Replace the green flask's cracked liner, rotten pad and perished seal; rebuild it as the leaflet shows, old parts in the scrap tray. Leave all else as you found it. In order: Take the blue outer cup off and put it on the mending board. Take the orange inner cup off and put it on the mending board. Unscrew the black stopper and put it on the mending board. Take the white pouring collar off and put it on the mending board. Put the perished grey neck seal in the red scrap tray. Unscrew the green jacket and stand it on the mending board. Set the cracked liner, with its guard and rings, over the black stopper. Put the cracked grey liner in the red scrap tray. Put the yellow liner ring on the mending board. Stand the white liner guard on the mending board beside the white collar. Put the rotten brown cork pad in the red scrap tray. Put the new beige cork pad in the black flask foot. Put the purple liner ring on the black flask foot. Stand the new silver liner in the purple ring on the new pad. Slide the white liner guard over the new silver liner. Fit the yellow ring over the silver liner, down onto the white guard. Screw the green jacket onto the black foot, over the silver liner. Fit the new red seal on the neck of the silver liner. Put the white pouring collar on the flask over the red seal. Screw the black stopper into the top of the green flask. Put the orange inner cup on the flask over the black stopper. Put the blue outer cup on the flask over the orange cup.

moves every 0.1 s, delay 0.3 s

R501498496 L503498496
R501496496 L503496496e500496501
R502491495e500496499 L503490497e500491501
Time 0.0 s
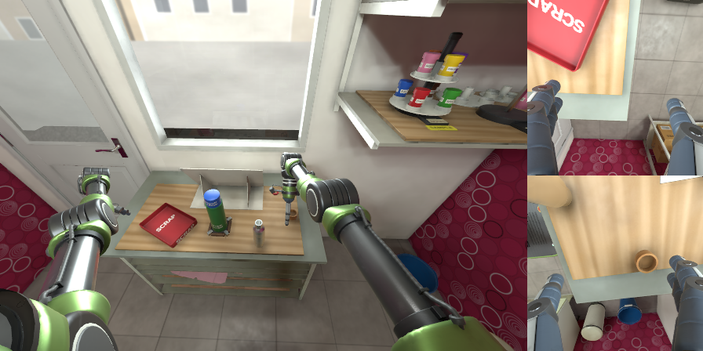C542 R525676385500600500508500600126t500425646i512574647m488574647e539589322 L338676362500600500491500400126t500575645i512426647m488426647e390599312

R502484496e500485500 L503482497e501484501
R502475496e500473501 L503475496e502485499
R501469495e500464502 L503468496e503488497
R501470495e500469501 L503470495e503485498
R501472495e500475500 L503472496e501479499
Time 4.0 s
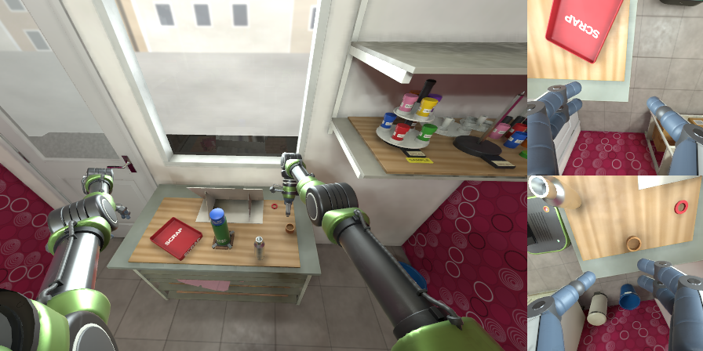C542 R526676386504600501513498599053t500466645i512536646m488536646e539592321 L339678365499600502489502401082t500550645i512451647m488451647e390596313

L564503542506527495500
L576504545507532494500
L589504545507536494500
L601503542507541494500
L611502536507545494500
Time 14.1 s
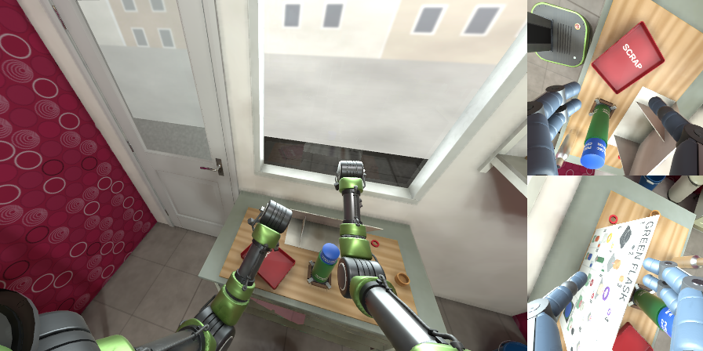C542 R596663387543590489517480404069t500456645i512542647m488542647e562638294 L504667345500600500493500600084t500551646i512450646m488450646e462656268

hold
hold
hold
R501493496 L503493498t500498500i500502500m500502500
R503487493501501502500 L506487498500501500500t500497500i500503500m500503500
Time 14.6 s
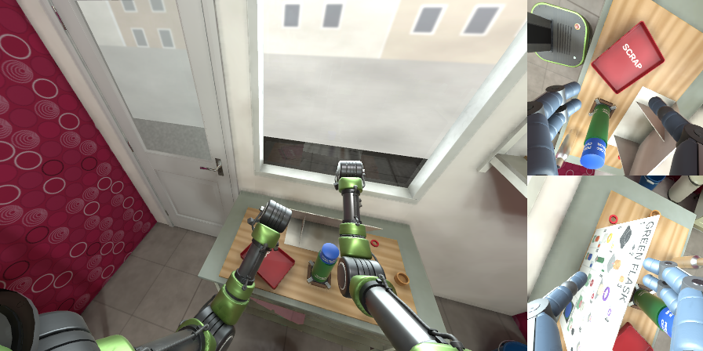C542 R595664387543590489517480404069t500456645i512542647m488542647e562638294 L504667345500600500493500600084t500551646i512450646m488450646e462656268

R508482483501502504500 L518482497500503500500t500490500i500508500m500508500
R514481471502504506500 L531481496500505500500t500497500i500503500m500503500
R522485458502505508500 L546485494500507500500t500501500i500500501m500500501
R527490448503506510500 L556489493500509500500t500503500i500498500m500498500
R531495443504507512500 L562494491500510500500t500502500
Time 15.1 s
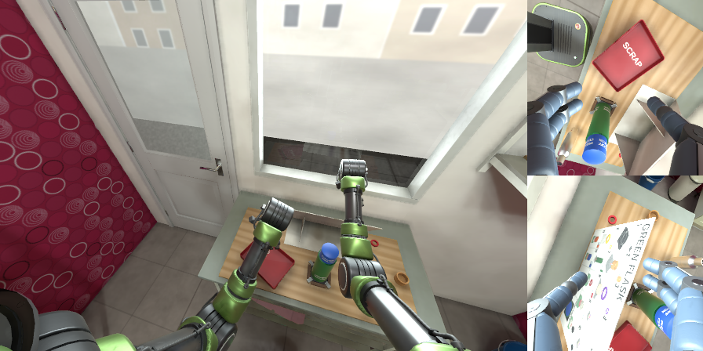C542 R596660385541591490517481403069t500456645i512542647m488542647e563638294 L506664345500600500494500600078t500548646i512453646m488453646e464655269

R531498441504508514500 L565497491500511499500
R531501441505508514500 L564501491500512499500
R530504441505508514500 L563503492500512499500
R529508442505507514500 L563507492500511499500
R528511443505506513500 L561510492501510499500
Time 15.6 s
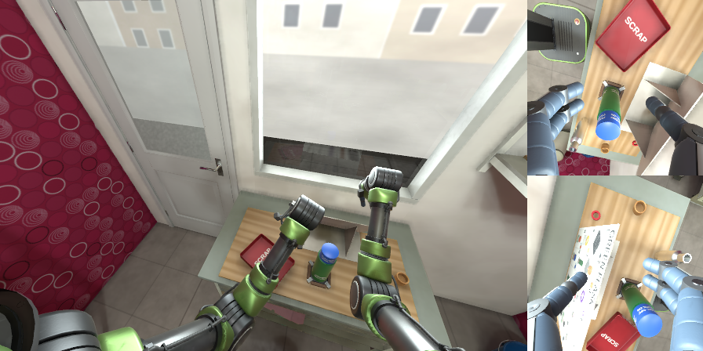C542 R607657365526596492511489401069t500456645i512542647m488542647e570646282 L529660343499600500507500600077t500548646i512453647m488453647e476650274

R526515449504505511500 L555515492501509499500
R521519457503504508500 L546518493500507499500
R514520470502503505500 L531519495500505499500
R507518483501502503500 L517518498500503499500
R502511492 L506512499
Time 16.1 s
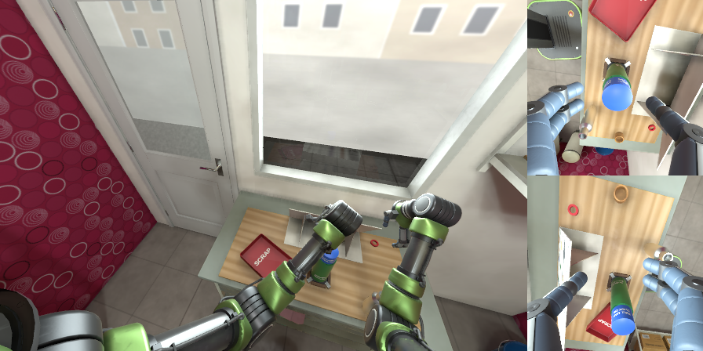C542 R619661341505600498502498400069t500456645i512542647m488542647e575653265 L556664340499600500523500597077t500548646i512453646m488453646e489643275

R499505497
R499501498500500500500
R499500499
hold
hold
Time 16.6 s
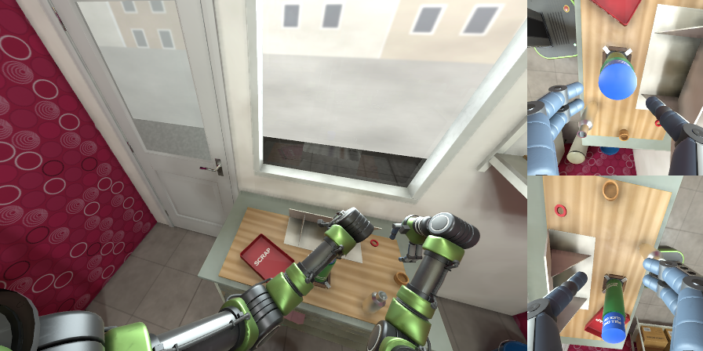C542 R623667333500600500499500400069t500456645i512542647m488542647e575656259 L565670339500600500527500596077t500548646i512453646m488453646e492640275

hold
hold
R497498499 L497499500
R497497498
hold
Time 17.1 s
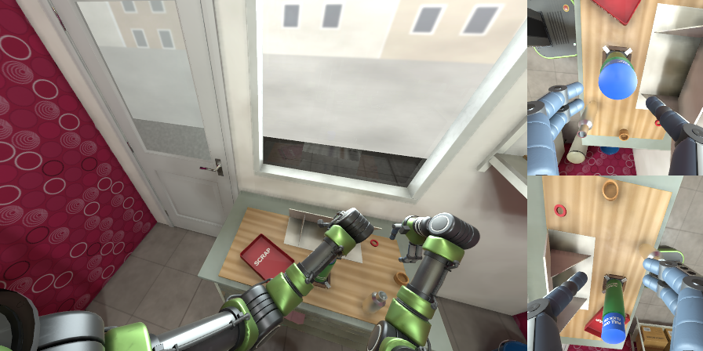C542 R623668333500600500499500400069t500456645i512542647m488542647e574656259 L565670339500600500527500596077t500548646i512453646m488453646e492640275

L498499499
hold
hold
L498505500
L498511501
L498520502
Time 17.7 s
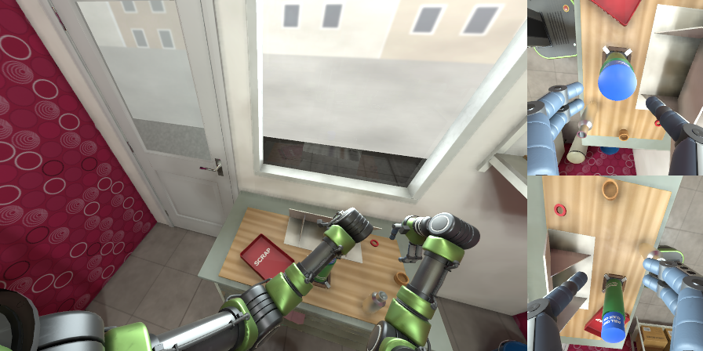C542 R623667333500600500499500400069t500456645i512542647m488542647e574656259 L565670339500600500527500596077t500548646i512453646m488453646e492641275

L499525503
L499528502
L499527501
L499526500
L499525499
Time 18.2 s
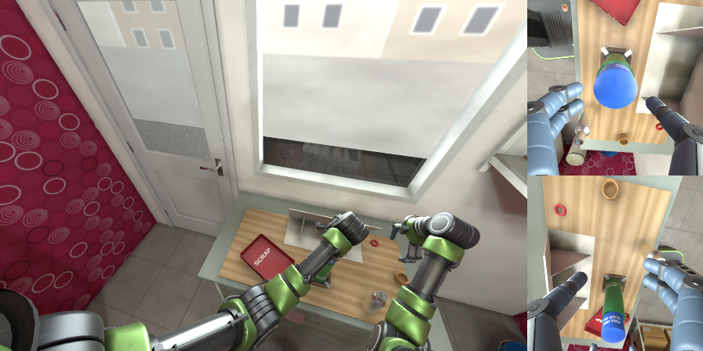C542 R623667333500600500499500400069t500456645i512542647m488542647e574656259 L565677340500600500527500596077t500548646i512453646m488453646e491641275

L499522499
L499517499
L499510499
L499504499
hold
